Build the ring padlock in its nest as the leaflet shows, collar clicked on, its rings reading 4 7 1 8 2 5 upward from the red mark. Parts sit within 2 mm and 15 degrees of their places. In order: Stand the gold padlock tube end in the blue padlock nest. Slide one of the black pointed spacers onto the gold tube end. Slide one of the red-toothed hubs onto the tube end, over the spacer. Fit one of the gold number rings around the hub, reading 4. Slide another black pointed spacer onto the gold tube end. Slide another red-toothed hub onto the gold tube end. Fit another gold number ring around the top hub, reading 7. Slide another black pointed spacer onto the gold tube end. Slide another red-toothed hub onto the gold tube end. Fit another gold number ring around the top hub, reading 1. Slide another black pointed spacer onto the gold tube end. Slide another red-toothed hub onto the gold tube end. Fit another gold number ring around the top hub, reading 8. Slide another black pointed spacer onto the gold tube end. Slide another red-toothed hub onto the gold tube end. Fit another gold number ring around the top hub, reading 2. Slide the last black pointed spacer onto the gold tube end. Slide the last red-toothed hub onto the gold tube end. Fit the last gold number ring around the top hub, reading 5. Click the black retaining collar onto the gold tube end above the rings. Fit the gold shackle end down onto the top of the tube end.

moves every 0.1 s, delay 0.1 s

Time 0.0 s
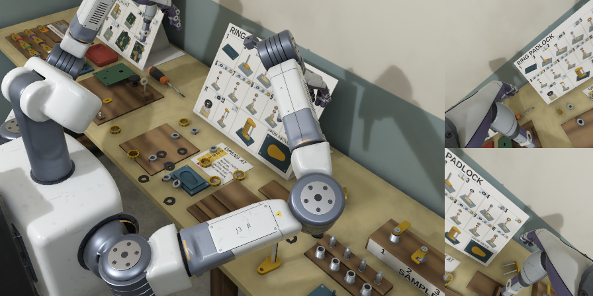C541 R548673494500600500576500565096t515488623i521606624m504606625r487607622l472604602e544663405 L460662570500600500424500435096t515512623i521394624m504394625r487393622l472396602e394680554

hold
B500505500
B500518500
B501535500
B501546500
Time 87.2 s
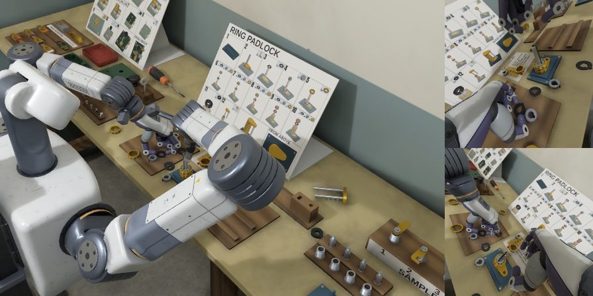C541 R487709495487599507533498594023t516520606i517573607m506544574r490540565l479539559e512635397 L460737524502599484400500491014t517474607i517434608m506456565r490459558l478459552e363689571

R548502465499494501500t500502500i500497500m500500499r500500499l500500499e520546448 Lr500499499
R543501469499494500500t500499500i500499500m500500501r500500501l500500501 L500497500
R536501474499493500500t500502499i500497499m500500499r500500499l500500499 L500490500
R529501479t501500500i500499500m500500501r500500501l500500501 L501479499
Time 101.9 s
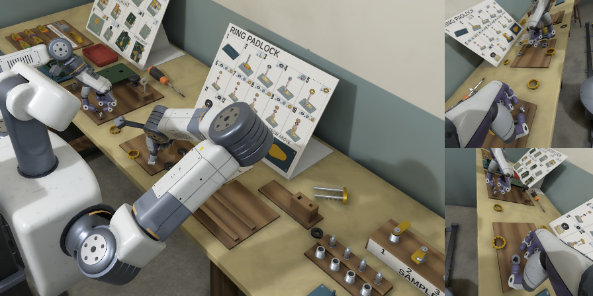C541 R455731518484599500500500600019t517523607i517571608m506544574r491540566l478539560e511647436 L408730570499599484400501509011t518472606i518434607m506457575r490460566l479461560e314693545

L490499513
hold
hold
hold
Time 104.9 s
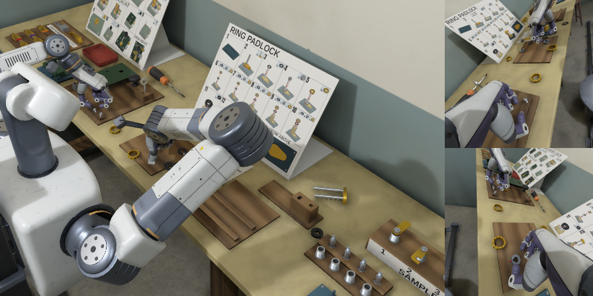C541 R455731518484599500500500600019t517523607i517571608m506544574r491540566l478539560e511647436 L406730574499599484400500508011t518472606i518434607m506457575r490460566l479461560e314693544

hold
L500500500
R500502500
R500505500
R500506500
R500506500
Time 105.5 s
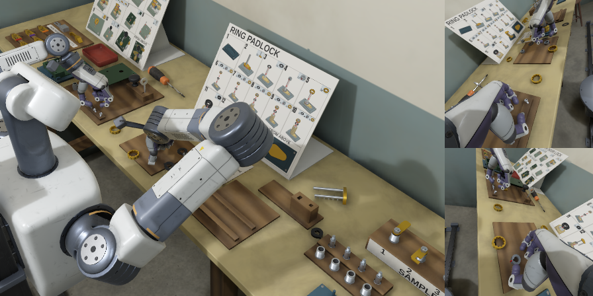C541 R455732518484599500500500600019t517523607i517571608m506544574r491540566l478539560e511648437 L406730574499599484400500508011t518472606i518434607m506457575r490460566l479461560e314693544

R500506500
R500507500
R500506500
R500506500
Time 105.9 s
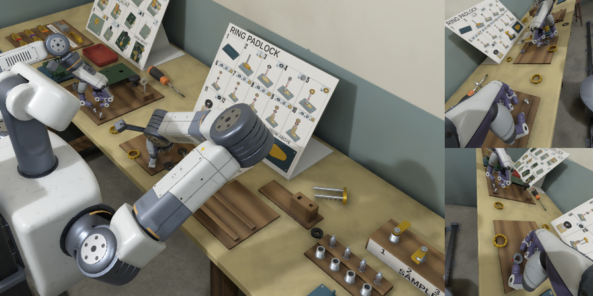C541 R455735518484599500500500600019t517523607i517571608m506544574r491540566l478539560e512650438 L406730574498599484400500508011t518472606i518434607m506457575r490460566l479461560e314693544

R500505500
R500504499
hold
hold
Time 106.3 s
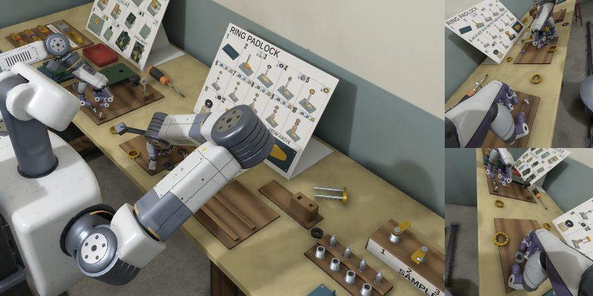C541 R455736518484599500500500600019t517523607i517571608m506544574r491540566l478539560e512651438 L406730574498599484400500508011t518472606i518434607m506457575r490460566l479461560e314693544

hold
Rt500505500i500495500 L501489499t498510502i498490500
L503478497t498511502
Ri500495500 L510473488501498500500t499509501i499492500m500500499
R500500500501500500500i501495500 L519478476500495500500t500503499
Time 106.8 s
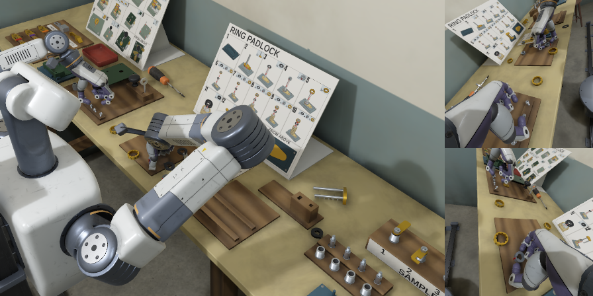C541 R455736518484599500500500600014t517526607i517567608m506544574r491540566l478539560e512651438 L406726573499599484400500508023t516479608i516427608m506457575r490460566l479461560e314693545

Rt500501500i501495500 L529492464500491500500t500500498
Rt501502500i501495500 L534506459500489500500
Rt500499499i500499499 L531518463500490499500
Rt500502498i500497498m500500498r500500498l501500498 L523524471500493499500
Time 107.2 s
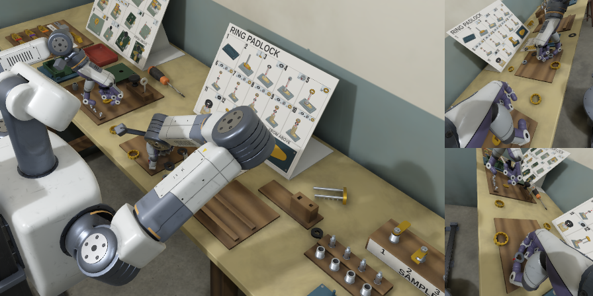C541 R455736518484599501500499600010t518528607i518563609m506544574r491540566l478539560e513651438 L418723559500599485400499496026t516482606i516424608m506457574r490460566l479461560e317692547

Rt500503498m500500497r500500497 L513526483
Rm500500497l501500497 L506523492
Rt500504499i501495498m500500497r499500497l501500497 L502515498
Ri501494498m500500497r499500497 L500506500
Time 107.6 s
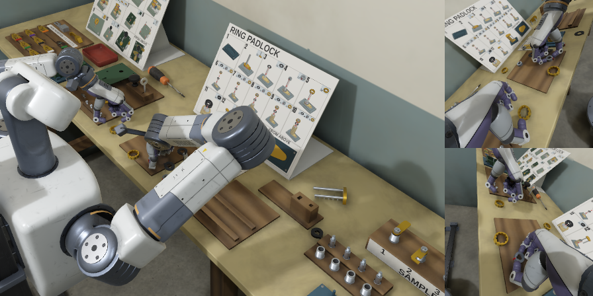C541 R455736518484599500500499600009t518529606i518563608m506544571r491540563l479539557e513651438 L423732553501599485400500491026t516482606i516424608m506457574r490460566l479461560e317692548

Rm500500497r500500497l500500498
R500499500m500500497r500500497l500500498
R501492500
R503484499m500500497r500501497l500501498e496486492
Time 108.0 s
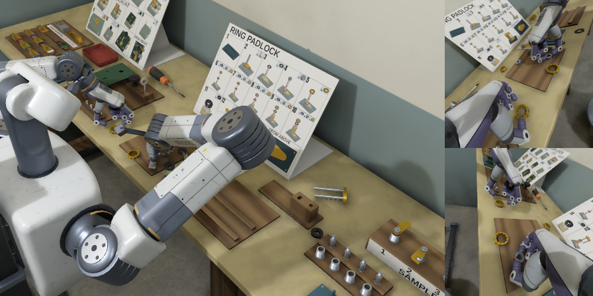C541 R455736518484599500500499600009t518529607i518563608m506544567r490540560l479539554e513651438 L423733553501599485400500491026t516482606i516424608m506457574r490460566l479461560e317692548

R509475495e498482482 Le500503500
R517470490m500500497l500501498
R528466484
R537464480m500501498r499501499l500501499
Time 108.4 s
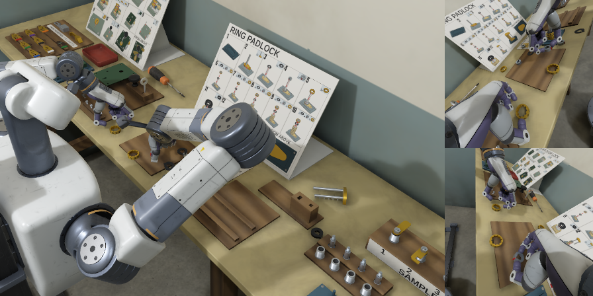C541 R458728516484599501500499600009t518529607i518563608m506544565r490541557l479540552e512645432 L423733553502599485400500491026t516482606i516424608m506457574r490460566l479461560e317693548

R542463477
R543463476
R540472478r500502499l500501499
R535484481e510511464
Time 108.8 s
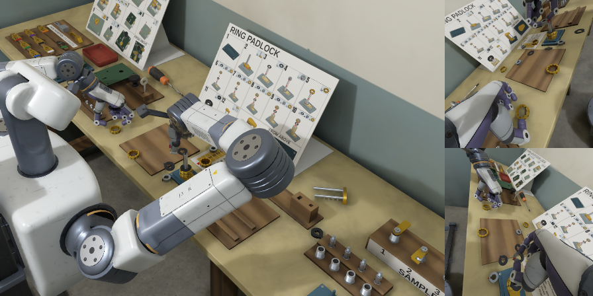C541 R476712507484599501500499600009t518530607i518563608m506545563r490542556l478541551e521648407 L423733553502599485400500491026t516482606i516424608m506457574r490460566l479461560e317693548

R522502487e506508480
R510513494
R502514499
hold
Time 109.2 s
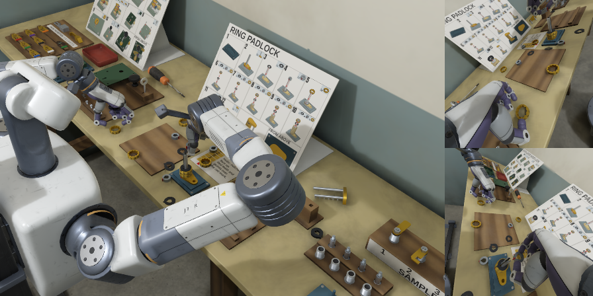C541 R483713502484599501500499600009t518530607i518563608m506545563r490543556l478542551e523651402 L423733553501599485400500491026t516482606i516424608m506457574r490460566l479461560e317693548

R500501500500501500500
hold
hold
hold
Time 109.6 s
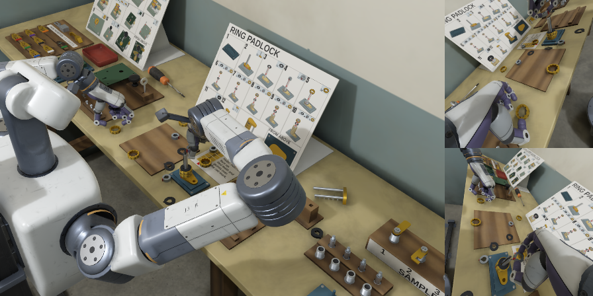C541 R483713502484599501500499600009t518530607i518563608m506545563r490543556l478542551e523651402 L423733553501599485400500491026t516482606i516424608m506457574r490460566l479461560e317693548

R499501500500500499500 L500501500
R497502499501501498500
R495502498502502498500 L500502500
R494502498503503498500 L500502500
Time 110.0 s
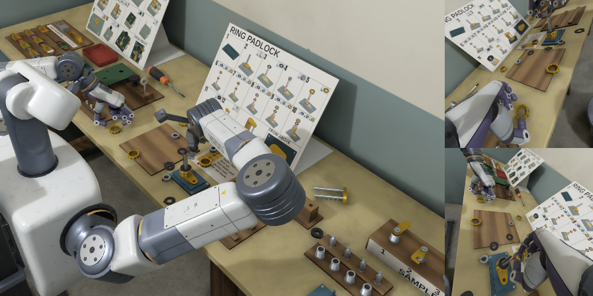C541 R483714502486599502501499600009t518530607i518563608m506545563r490543556l478542551e522650402 L423733553501599485400500491026t516482606i516424608m506457574r490460566l479461560e317693548

R494502498503503497500 L500502500
R493502498503503497500 L500502500
R494502498502502498500 L500503500499499500500
R496504499501501499500 L500504500
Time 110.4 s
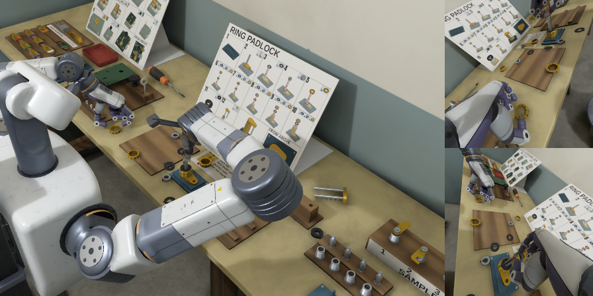C541 R481714501489599506505495600009t518530607i518563608m506545563r490543556l478542551e521647402 L423734553501599485400500491026t516482606i516424608m506457574r490460566l479461560e317693548

R500505500 L501505500
R500505500 L501506500
R500504500e498498501 L500506500
R500504500 L499506500
